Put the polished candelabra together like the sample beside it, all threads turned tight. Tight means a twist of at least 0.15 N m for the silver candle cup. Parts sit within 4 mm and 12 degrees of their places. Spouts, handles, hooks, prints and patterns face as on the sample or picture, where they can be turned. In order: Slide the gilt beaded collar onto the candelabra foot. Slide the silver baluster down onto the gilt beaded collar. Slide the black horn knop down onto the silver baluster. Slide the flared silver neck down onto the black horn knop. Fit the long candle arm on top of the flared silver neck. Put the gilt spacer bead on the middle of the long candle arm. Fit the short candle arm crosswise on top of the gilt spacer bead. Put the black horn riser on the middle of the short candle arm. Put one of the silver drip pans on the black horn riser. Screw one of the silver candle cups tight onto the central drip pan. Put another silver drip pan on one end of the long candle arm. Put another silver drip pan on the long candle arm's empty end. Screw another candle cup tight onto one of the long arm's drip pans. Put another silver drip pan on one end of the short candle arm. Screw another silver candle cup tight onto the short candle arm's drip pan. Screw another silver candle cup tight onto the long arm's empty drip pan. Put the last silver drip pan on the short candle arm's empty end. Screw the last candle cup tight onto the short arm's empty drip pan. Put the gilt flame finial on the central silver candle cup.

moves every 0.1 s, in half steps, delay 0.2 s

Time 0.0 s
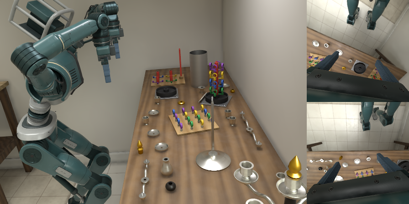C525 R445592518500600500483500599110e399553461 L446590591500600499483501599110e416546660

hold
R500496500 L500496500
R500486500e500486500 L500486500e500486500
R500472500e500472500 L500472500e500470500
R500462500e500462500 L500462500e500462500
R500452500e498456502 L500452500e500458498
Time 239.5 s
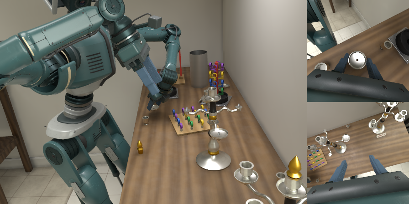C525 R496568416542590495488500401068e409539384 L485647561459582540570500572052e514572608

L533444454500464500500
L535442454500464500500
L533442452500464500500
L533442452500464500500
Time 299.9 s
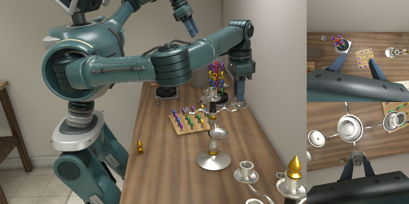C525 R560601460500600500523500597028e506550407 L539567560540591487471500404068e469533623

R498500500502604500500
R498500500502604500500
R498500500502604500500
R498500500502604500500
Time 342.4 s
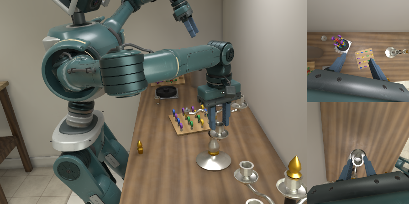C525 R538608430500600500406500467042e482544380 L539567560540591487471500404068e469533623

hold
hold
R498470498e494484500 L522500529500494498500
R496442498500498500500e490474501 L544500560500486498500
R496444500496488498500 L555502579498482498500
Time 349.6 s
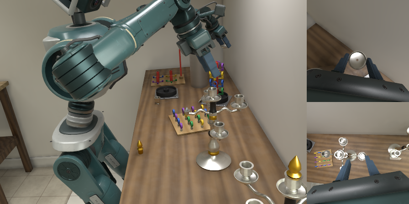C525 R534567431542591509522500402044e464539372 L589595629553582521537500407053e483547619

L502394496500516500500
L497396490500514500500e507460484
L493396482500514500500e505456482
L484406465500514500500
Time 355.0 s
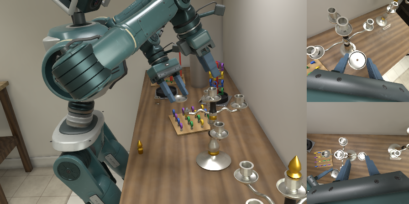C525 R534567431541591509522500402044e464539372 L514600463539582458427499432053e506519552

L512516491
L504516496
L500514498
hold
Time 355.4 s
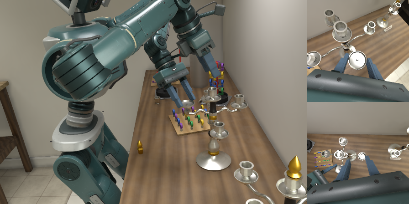C525 R534567431542591509522500402044e464539372 L517604461539582458427500432053e508522549

hold
hold
L500506500
L500512500
L500510500
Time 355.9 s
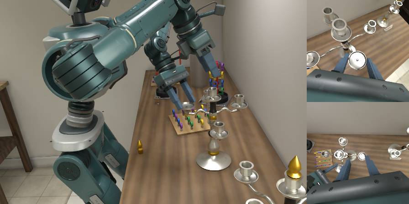C525 R534567431542591509522500402044e464539372 L517605461539582458427500432053e508523549

hold
hold
hold
L500500500500500500515
hold
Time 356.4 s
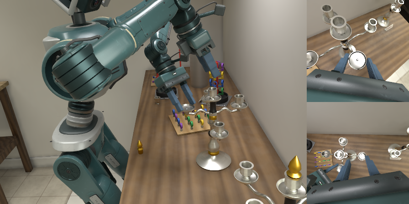C525 R534567431541591509522500402044e464539372 L517606461539582458427500432053e509524549

hold
hold
hold
hold
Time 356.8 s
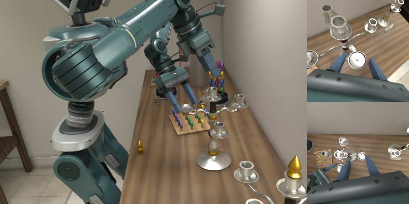C525 R534567431542591509522500402044e464539372 L517606461539582458427500432068e509524549

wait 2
R500500500500500500508 L493478518e489476517
L486456537
L491452553502496502500
R500502506500498502500 L504462564502492502500
R500512532499494510500 L516466575502490502500
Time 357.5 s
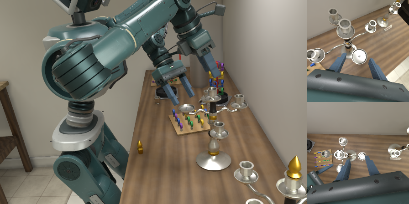C525 R534567431542590509522500402044e464539372 L515599468539582459428500431068e506518556

R498524564495490518500 L523468587504486504500e473480584
R497532586493486522500e569462550 L526470595504484506500e465482588
R496534596491484525500e576462564 L526470597504484504500e463492590
R496534598492484527500e583468575 L526470595504484504500e461500590
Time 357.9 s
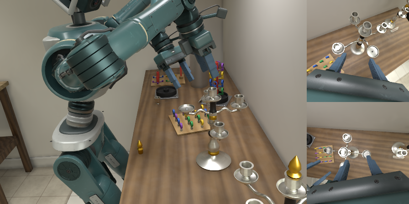C525 R534571444530595509529500404052e474534379 L520592487541584464435499424068e500514575

R496534596492484527500 L526470595504484506500e459506589
R497532592489484525500 L526470595504484506500e455512585
R497530584489486523500 L524470595504486504500e453516579
R498522566493488516500 L524468595504486504500e452520575
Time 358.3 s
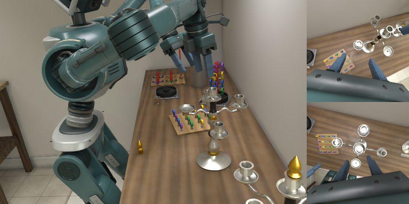C525 R533579465509599504541500409052e492528397 L525585508542586471445499417068e490515595

R499514544497492510500 L526470595504484506500e452524567
R499508520498496504500 L525470593502484506500e453528559
L525468593502484504500e455528553
R500500500500500500500 L525468593504484504500e459528544
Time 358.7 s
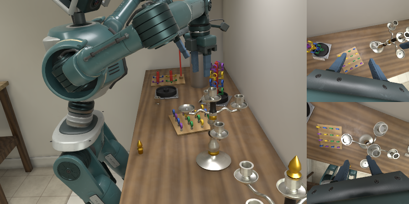C525 R533582476500600500547500412052e499528409 L531578529542588478455499411068e479521611

L525470593504484506500e462528538
L523470589502484506500e466524532
R500498500 L521472581502486504500e471520526
L516480563502490502500e481514515
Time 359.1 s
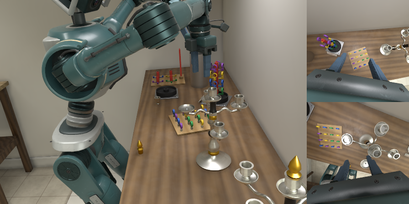C525 R533582476500600500547500412052e499528409 L536570550541590484465499406068e470527620

L512488541502492502500
L507492522
hold
hold
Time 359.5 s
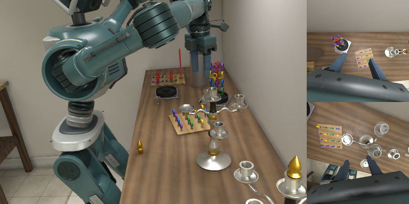C525 R533582476500600500547500412052e499528409 L539567560540591487471500404068e467530622

hold
B499501500
B497504500
B494508500
B492513500
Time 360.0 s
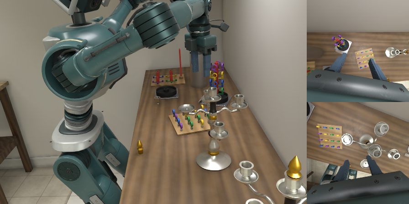C525 R532582477500600500547500412052e498528409 L539567560540591488471500404068e467530623

B489517500
B486521500
B484524500
B482527500
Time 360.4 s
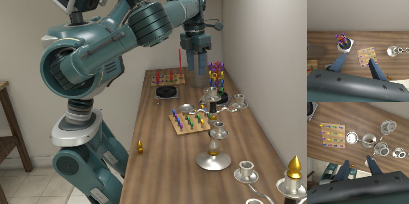C525 R528582484500600500547500412052e494528417 L534567568540591488471500404068e462530630

B480530500
B479533500
B478534500
B477535500
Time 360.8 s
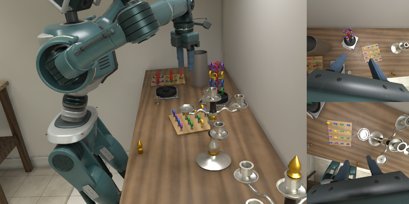C525 R519582498500600500547500412052e486528430 L526567581540591488471500404068e454530644

B476536500
B476537500
B476537500
B476536500
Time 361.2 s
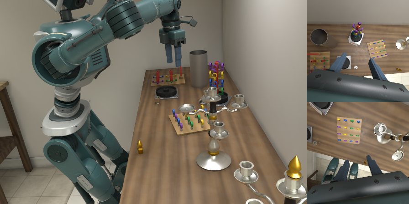C525 R509582514500600500547500412052e476528447 L516567598540591488471500404068e444530660

B477535500
B478533500
B479531500
B481529500
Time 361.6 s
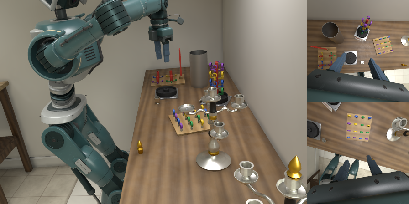C525 R500582530500600500547500412052e466528463 L506567614540591488471500404068e434530676

B483526500
B486522500
B488518500
B490515500
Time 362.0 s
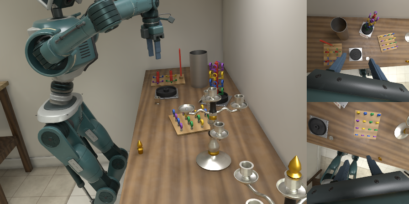C525 R492582543500600500547500412052e459528475 L499567626540591488471500404068e427530688

B493511500
B496506500
hold
hold
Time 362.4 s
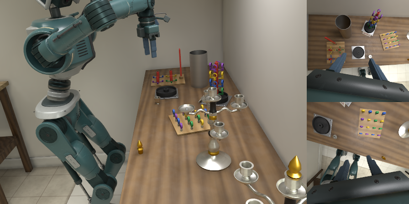C525 R489582548500600500547500412052e456528480 L495567631540591488471500404068e424530694

hold
hold
R500504504
R501526518
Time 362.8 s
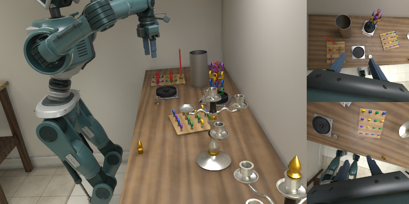C525 R489582547500600500547500412052e456528480 L496567631540591488471500404068e424530693

R502550536
R501568550
R501574556
R501576556
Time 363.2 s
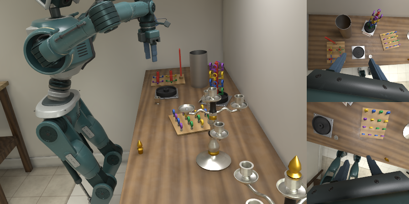C525 R489592555500600500547500412052e460532486 L496567631540591488471500404068e424530693

R503578556
R503578558
R503578558
R501576558
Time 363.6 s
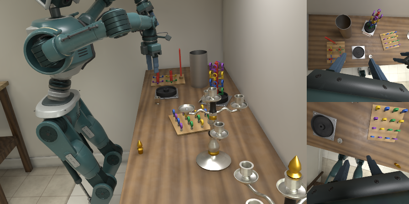C525 R490610567500600499547500412052e466540498 L496567631540591488471500404068e424530693

R501576558
R503578558e512544563
R503576556e508546564
R503572554e503548560
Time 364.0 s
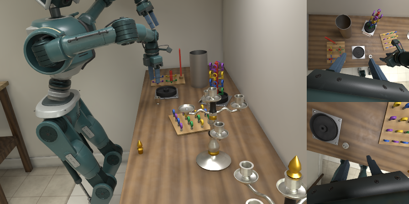C525 R490627580500600499547500412052e470550512 L496567631540591488471500404068e424530693

R503566550e499546556
R502550538e496532542
R502534526
R501516512
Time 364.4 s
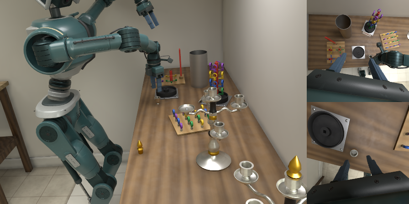C525 R491642591500600499547500412052e470559524 L496567631540591488471500404068e424530693

hold
hold
hold
hold
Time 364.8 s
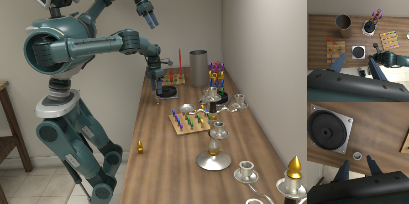C525 R491644592500600500547500412052e470561526 L496567631540591488471500404068e424529693

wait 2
R500522502
R500544504
R500544504
R500532502
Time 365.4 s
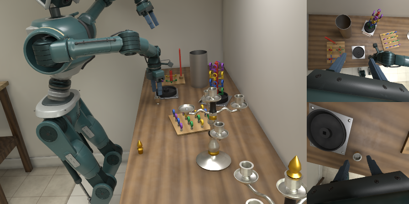C525 R491648593500600500547500412052e469564527 L495567631540591488471500404068e424529693

R498526500
R500520500502500500500
R500510500
hold
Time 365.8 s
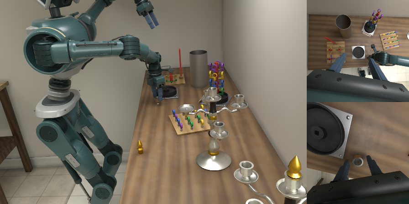C525 R491655593500600500547500412052e469568528 L495567631540591488471500404068e424529693

hold
R500500500500500500460
R500500500500500500460
R500500500500500500460
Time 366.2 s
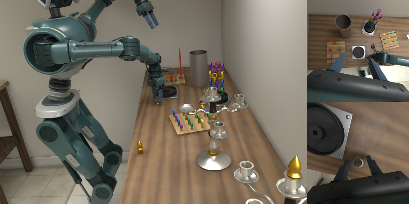C525 R491655593500600500547500412045e469568528 L496567631540591488471500404068e424529693

R500500500500500500464
hold
hold
hold
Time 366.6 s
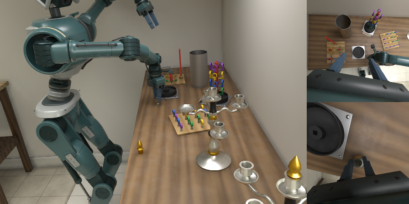C525 R491655593500600500547500412028e469568528 L496567631540591488471500404068e424529693

hold
R502472494
R503444486500498500500
R506438472500490500500
R508444459500482500500
R511444447500474500500
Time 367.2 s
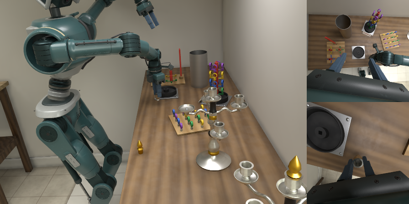C525 R492646590500600500550500413028e470562523 L495567631540591488471500404068e424529693

R514442437498468500500
R514440435498464500500
R514438433500464502500
R514440433500464502500
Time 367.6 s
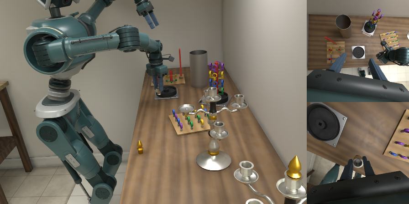C525 R495633577501600500569500427028e470553509 L496567631540591488471500404068e424529694

R516440431500464500500
R516440433500464500500
R516440433498464500500
R516440433498464500500
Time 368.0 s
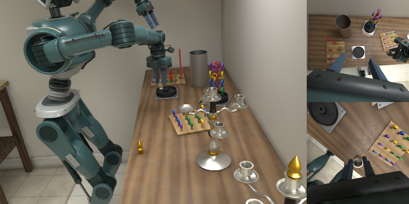C525 R498619561500600501586501449028e467546494 L496567631540591488471500404068e424529694

R514438433500464500500
R514440433500464500500
R516442431500462500500
R518444429500462498500e471480456
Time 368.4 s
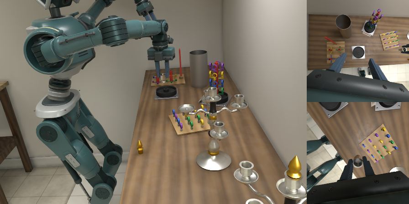C525 R501605546500600500597500475028e462542482 L496567631540591488471500404068e424529694

R518448427498464498500e472482460
R517456421498464500500e472490460
R519466417500464500500
R521476415500464500500
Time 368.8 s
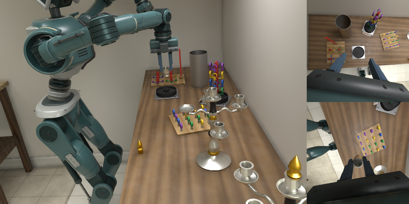C525 R505594529500600500600500503028e456538472 L495567631540591488471500404068e424530693

R521484413498464500500
R521494411498462500500
R521502411500462500500
R523506411500464498500
